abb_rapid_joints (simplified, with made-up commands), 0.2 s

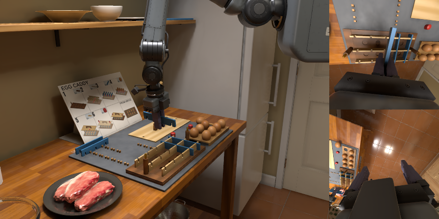R joints 153 4 -134 116 -29 43 -159, 390 -29 443, 0 0 -100, 0 -100 0, 94. L joints -6 121 -98 120 21 8 -39, 27 573 168, 15 -10 -98, 79 -58 18, 10. Torso joints 773. Base. Camera -1011 487 559, 95 6 -30, 6 -100 -1
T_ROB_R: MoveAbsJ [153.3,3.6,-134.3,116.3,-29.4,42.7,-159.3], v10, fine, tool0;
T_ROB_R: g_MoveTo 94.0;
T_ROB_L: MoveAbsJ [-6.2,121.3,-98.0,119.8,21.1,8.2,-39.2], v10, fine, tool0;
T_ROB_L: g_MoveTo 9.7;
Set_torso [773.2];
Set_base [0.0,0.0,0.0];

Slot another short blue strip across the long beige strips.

T_ROB_R: MoveAbsJ [153.2,3.6,-134.3,116.3,-29.4,42.7,-159.3], v10, fine, tool0;
T_ROB_L: MoveAbsJ [-1.5,121.5,-105.6,122.9,17.5,1.7,-40.1], v300, fine, tool0;
T_ROB_L: g_MoveTo 0.0;
Set_base [0.1,0.1,0.0];
